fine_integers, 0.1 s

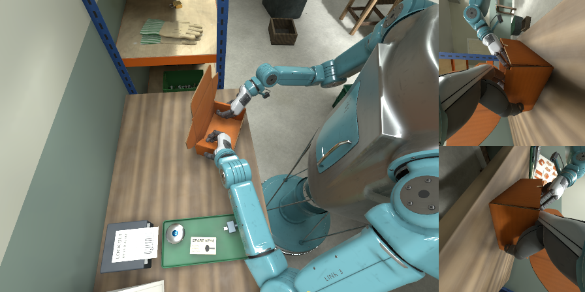R 501 -103 29, 75 2 -66, -2 100 0, 5, tips 12 35 123, 21 55 123, 4 55 124. L 482 85 53, 66 -8 -75, -4 99 -14, 36, tips 16 -22 124, 21 -77 126, 4 -69 126. Base. Camera 342 406 684, 15 -47 -87, -94 -34 2
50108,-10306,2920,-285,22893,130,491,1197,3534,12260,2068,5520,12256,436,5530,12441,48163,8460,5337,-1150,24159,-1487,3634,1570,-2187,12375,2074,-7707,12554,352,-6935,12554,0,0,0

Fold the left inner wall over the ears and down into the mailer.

50037,-10253,1644,-410,22714,129,36,1696,4753,11860,2056,5236,12152,390,5068,12240,48868,8981,4687,-1232,23692,-1205,3191,1586,-2355,12351,2074,-7407,12532,366,-6688,12482,2,6,1
